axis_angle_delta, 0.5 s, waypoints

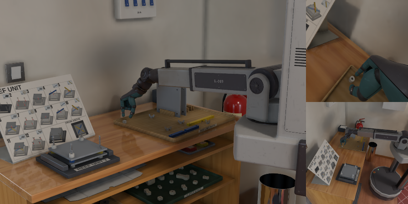R 771 -239 51, 1 15 -99, 98 -17 -2, 12, tips 15 26 122, 15 70 123, 6 37 87, -9 32 79, -18 32 70. Base. Camera -214 1448 627, 43 -86 -25, -90 -45 -1

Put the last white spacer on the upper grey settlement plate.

position: 0.4 -0.1 0.9; rotation: -0.01 -0.24 -0.97 5.4; gripper: 1.1; thumb: 0.0 0.0 0.0; index: 0.0 -0.1 0.0; middle: 0.0 -0.1 0.0; ring: 0.0 0.0 -0.1; little: 0.0 0.0 0.1
base: 0.0 0.0 0.0
